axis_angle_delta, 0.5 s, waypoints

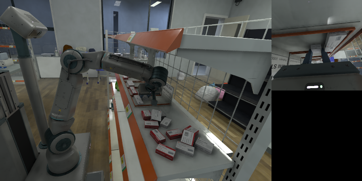R 502 81 977, 0 71 -71, -100 0 1, 30. Base. Camera 290 -560 1280, 22 90 -38, 98 -21 5

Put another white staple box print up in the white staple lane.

position: -1.4 0.2 -0.3; rotation: -0.15 -0.97 0.21 0.4; gripper: 2.0
base: 0.0 0.0 0.0
